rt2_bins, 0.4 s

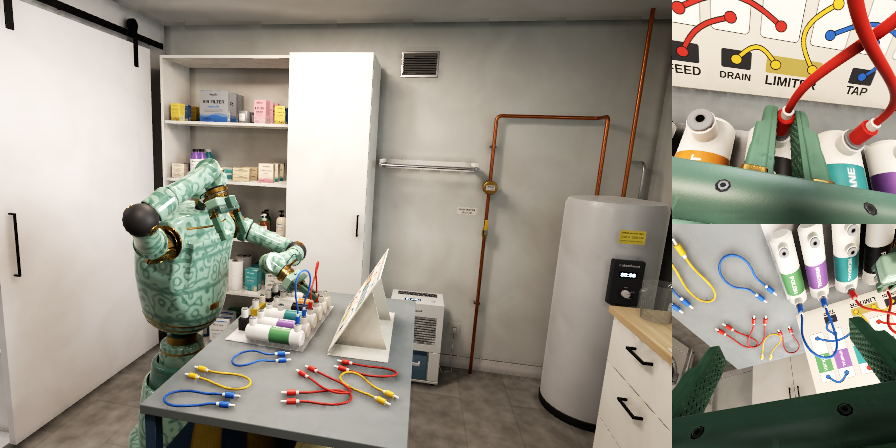R 369 -216 360, 42 -1 -91, 0 100 0, 110. L 569 22 101, 87 -1 -50, -1 -100 0, 14. Base. Camera 1085 -1408 642, -29 94 -17, 95 30 4

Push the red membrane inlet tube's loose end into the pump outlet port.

0 128 128 128 128 128 128 0 127 128 128 128 128 128 189 128 128 128
